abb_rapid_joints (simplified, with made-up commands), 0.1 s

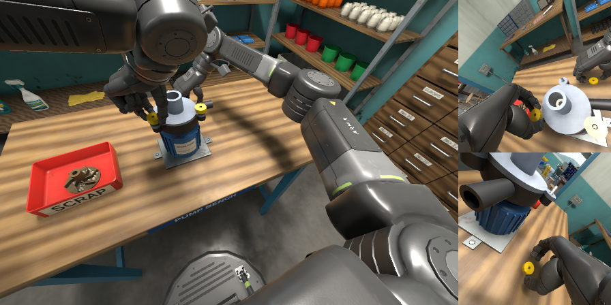R joints 98 27 -83 53 118 -78 -68, 631 -144 852, 0 0 -100, 0 100 0, 40, tips 15 19 124, 24 75 125, 6 74 125, -10 40 66, -21 39 59. L joints 136 3 -101 95 93 -100 121, 468 -27 992, 0 0 -100, -81 -59 0, 20, tips 15 -27 124, 24 -61 125, 6 -63 125, -10 -43 56, -22 -42 51. Torso joints 172. Base. Camera 156 -37 1244, 51 -31 -80, -43 -90 8
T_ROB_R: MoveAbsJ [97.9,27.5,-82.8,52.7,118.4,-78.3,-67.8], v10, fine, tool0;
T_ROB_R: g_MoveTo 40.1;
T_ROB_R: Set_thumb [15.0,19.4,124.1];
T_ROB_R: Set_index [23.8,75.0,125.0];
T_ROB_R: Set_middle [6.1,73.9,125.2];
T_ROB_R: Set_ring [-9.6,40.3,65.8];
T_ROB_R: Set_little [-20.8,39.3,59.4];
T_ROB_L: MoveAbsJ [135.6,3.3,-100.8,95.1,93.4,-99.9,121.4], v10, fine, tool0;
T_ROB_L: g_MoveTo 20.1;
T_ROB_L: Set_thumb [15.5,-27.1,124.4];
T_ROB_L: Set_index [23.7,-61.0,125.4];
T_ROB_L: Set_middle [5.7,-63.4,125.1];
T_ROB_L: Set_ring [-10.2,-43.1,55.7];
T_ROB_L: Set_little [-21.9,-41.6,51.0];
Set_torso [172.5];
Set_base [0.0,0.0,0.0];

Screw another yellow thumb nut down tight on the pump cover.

T_ROB_R: g_MoveTo 37.1;
T_ROB_R: Set_thumb [15.0,22.4,124.1];
T_ROB_R: Set_index [23.8,74.3,125.0];
T_ROB_R: Set_middle [6.1,72.9,125.4];
T_ROB_R: Set_ring [-10.6,40.4,65.9];
T_ROB_R: Set_little [-20.6,39.3,59.4];
T_ROB_L: MoveAbsJ [135.5,3.0,-100.9,94.5,93.3,-99.9,121.0], v30, fine, tool0;
T_ROB_L: g_MoveTo 22.6;
T_ROB_L: Set_thumb [15.5,-25.1,124.4];
T_ROB_L: Set_index [23.7,-63.0,125.4];
T_ROB_L: Set_middle [5.7,-64.0,124.9];
T_ROB_L: Set_ring [-10.7,-42.7,55.8];
T_ROB_L: Set_little [-21.3,-40.8,51.7];
Set_base [0.1,0.0,0.0];
